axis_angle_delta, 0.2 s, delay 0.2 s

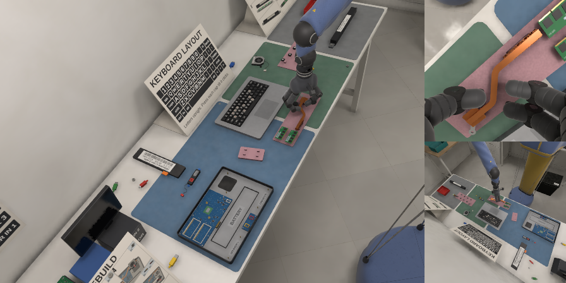R 713 -22 48, 1 1 -100, 53 85 1, 22, tips 0 -23 159, 15 21 160, -15 21 160. Base. Camera 70 933 1239, 52 -38 -77, -71 -69 -14

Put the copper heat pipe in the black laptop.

position: 0.1 0.0 -2.2; gripper: 2.2; thumb: 0.0 0.1 -0.1; index: 0.0 0.0 0.0; middle: 0.0 0.0 0.0
